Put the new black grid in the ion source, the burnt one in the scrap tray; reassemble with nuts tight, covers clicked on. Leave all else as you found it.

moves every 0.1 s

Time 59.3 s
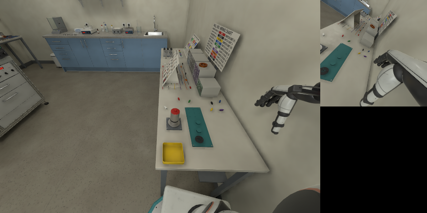C543 R616597339499600499523501597136t521485675i530648677m506649678r482650673l460647646e532535242

hold
hold
Ri501500500m501500500r500485502l500497502
Ri503500500m502500500r501441491l502469509
Rm503500500r502416458l509424494
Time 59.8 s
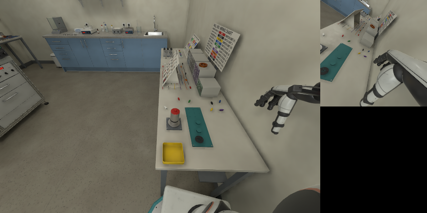C543 R616597339499600499523501597136t521485675i532648677m507649678r483608670l461627654e532535242

Ri503501500r503429424l511413454
Rr501467433l506445432
Rr501494465l502484452
R500500500r501500492l499503479
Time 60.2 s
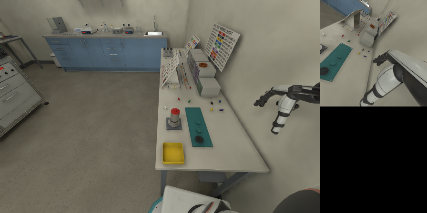C543 R616597339499600499523501597136t521484675i534648677m509649678r485557596l469554590e532535242

Ri500499500r501501498l501501494
R496500502500501500500t500506502i500494501m500494500l501501495
R489499505500504500500t500511502i500489501m500488500
R479499509500507500500t500511501i500493499m500488500
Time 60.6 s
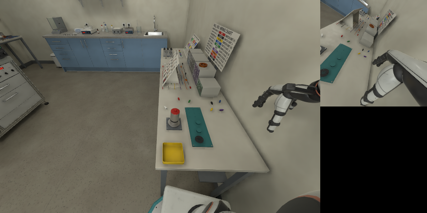C543 R612597340499600499527501596125t522492677i534637680m509640678r486557594l470555585e531535241

R470499514501510500500t500511500i500496498m500488500
R464499517501512500500t500509499i500494498m500488500
R461499519500513500500t500511500i500489500m500488500
R458499521500514500500t500512500i500488500m500488500
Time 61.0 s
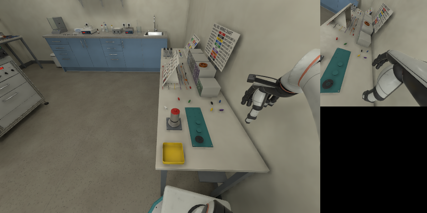C543 R597597348499600499544501590100t522505677i533627678m509626678r486557594l470555585e528536232

R458499521501515500500t500503500i500498500m500499500
R458500521501515500500t500515500i500493500m500493499r500500497l500500498
R456500522501515501500t500502500i500496500m500496500r500499500l501500500
R454499523501515501500t500503500i500495500
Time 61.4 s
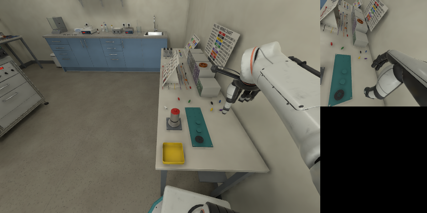C543 R578597357500600500564500577082t522515677i533620678m509618678r486557593l470555584e535537228

R452500524500516501500t500507500i500495500m500495500r500500501l501500500
R451501525500517501500t501524497i499489499m500489498r500501496l500501497
R452502525500517501500t500499500i500499500m500501500r500501500l500501500
R452503524499518502500i500503500r500500501l500500501
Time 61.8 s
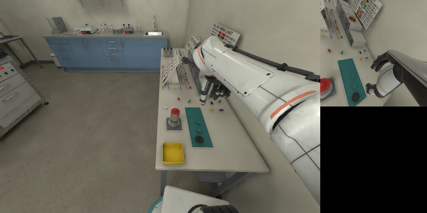C543 R556597368501600501582499557068t522525676i533614678m509614677r486557592l470556583e542534239

R452509524499520502500
R454516524499521502500t500495500
R458526521499519502500
R463534519499517502500
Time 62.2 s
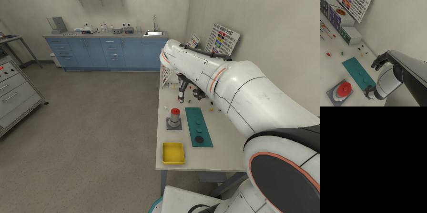C543 R537605378501600501595499530082t521515677i533617678m509618678r486557594l470556584e538535261

R468541516499516502500
R473544514499516502500
R478541511500515501500
R482537509500513501500
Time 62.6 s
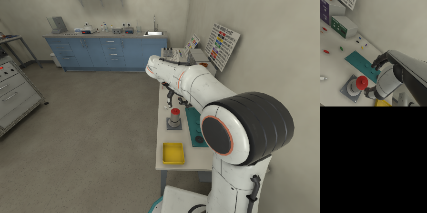C543 R525624384501600500600499506082t521515677i533617678m509618678r486557594l470556584e530540279

R487526506500509501500
R492517504500506501500
R496508501500503501500
R499503499500501501500
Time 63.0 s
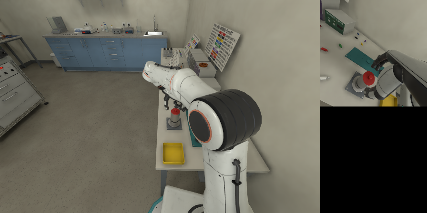C543 R521631385501600500600499498082t521515677i533617678m509618678r486557594l470556584e526544287

hold
hold
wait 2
R502498498
hold
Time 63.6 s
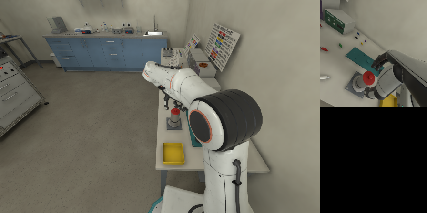C543 R521630385500600500600500498082t521515677i533617678m509618678r486557594l470556584e526544287

hold
hold
R501506499t500505500i500495500m500496500
R502514499t500506500m500495500
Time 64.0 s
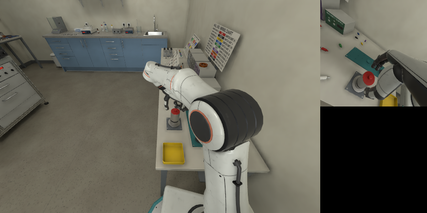C543 R521631385500600500600500498080t522516677i533617678m509617678r486557594l470556584e526544287

R503520499i500495500m500495500
R503521499501501500500t500504500i500495500m500495500
R503520499t500504500i500495500m500495500
R503517499i500495500m500495500
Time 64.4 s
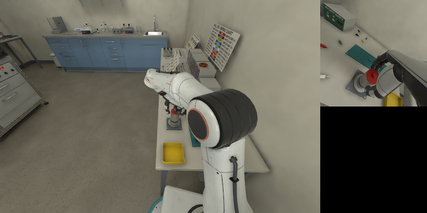C543 R522641385500600500600500497067t522522677i533609678m509610678r486557594l470556584e525545289

R502509499t500504500i500495500m500495500
R501502498t500504500i500495500m500495500
Rt500504500i500495500m500495500
Rt499499500i500495500m500495500
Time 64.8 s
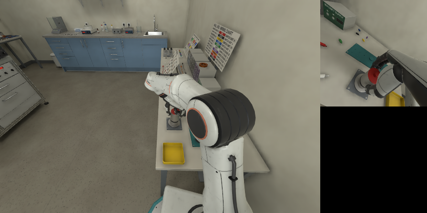C543 R523643385500600500600500497057t522525677i533603678m509604678r486557594l470556584e525545289

Ri500495500m500495500
Ri500501500m500495500
Rt500502500i500499500m501500500
Rt501512499i500495499m500497499r500500498l500500499
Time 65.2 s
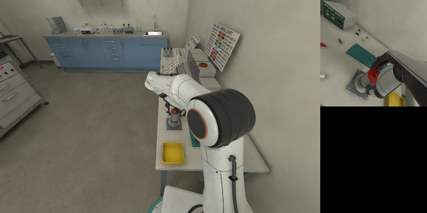C543 R523643385500600500600500497056t521524677i533602678m509601678r486557594l470556584e525545289

Rt501521496i499490498m500492497r500500496l501500496
Rt502526495i499487497m499488496r500500496
Rt502526495i499486497m500488496r500500496l501501496
Rt502526495m500487496r500500496l501501496
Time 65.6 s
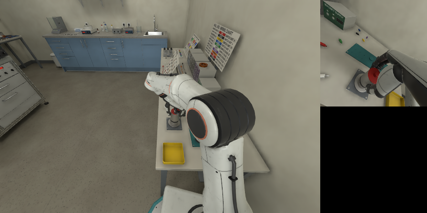C543 R523643385500600500600500497052t521527677i534601678m509600678r486557589l470556580e525545289

Rt502526494i498486497r500500496
Rr500501496l500501497
Rr500501496l500501497
R501496499
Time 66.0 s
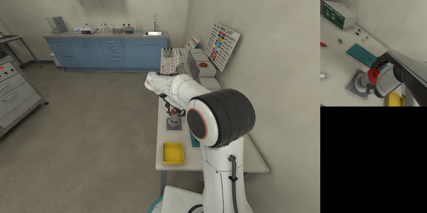C543 R523643385500600500600500497052t521527676i534601678m509600678r486558584l470558576e525545289

R501494499r499501496l500501497
R501491499
R501487499
R501482499r500502499l500501499
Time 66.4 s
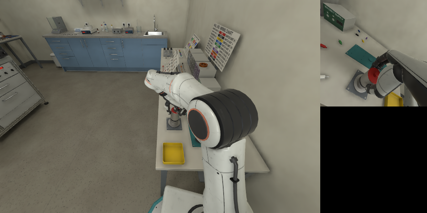C543 R523640385500600500600500497052t521528676i534601678m509600678r486558581l469559573e526545289

R501482499
R501477499
R500473499r499502499
R501472498
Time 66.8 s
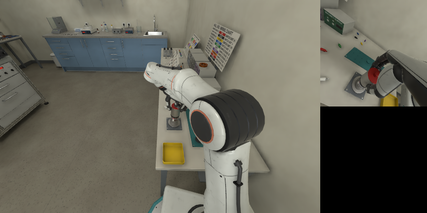C543 R523630385500600500600500497052t521527676i534601678m509600678r486561580l469559573e526543287

R501473499
R500478501499499500500
R499485504500498500500
R498491511500495500500
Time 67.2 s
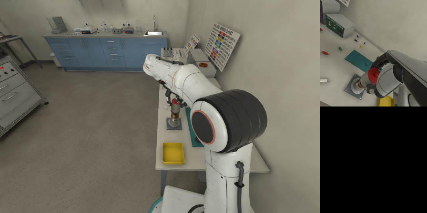C543 R522622387500600500600500499052t521528676i534601678m509600678r485561580l469560573e527543286

R497495519500490500500
R495500528500486500500
R493504535501482500500
R493515535501479500500
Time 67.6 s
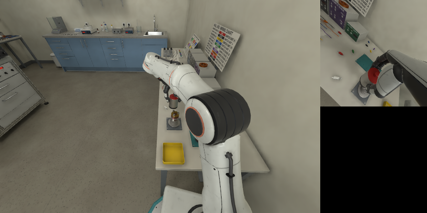C543 R519624400501600499597500523052t521528676i534601678m509600678r485561580l469560573e525546291

R494527532501477501500
R494539526502476501500
R495546521503475501500
R496544516503478501500
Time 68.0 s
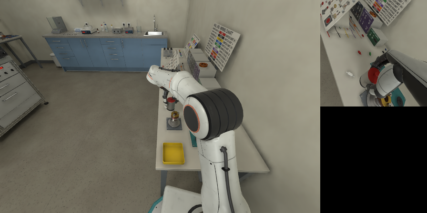C543 R517642412501600498583501556052t521528676i534601678m509600678r485561580l469560573e525549295

R497536512502483501500
R498526507502488501500
R499518504502493501500
R500513501502497501500
